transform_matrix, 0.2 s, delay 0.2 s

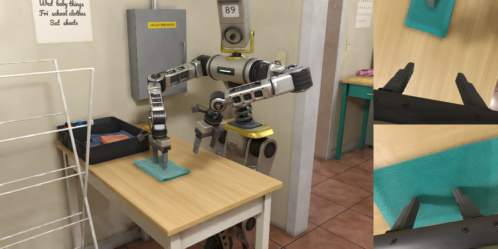R 479 -16 30, 0 -1 -100, -2 -100 1, 65. L 421 218 156, 2 -35 -94, -100 -6 0, 80. Base. Camera 1256 1225 631, -57 -77 -28, -80 60 -1
right matrix: 1.000 -0.021 -0.003 0.479 -0.021 -1.000 -0.007 -0.016 -0.003 0.007 -1.000 0.030; gripper: 0.065
left matrix: 0.052 -0.998 0.021 0.421 -0.936 -0.056 -0.348 0.218 0.348 -0.002 -0.937 0.156; gripper: 0.080
base: 0.000 0.000 0.000

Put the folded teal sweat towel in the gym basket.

right matrix: 1.000 -0.017 -0.001 0.479 -0.017 -1.000 -0.006 -0.016 -0.001 0.006 -1.000 0.026
left matrix: 0.052 -0.998 0.020 0.421 -0.936 -0.056 -0.346 0.218 0.347 -0.001 -0.938 0.156
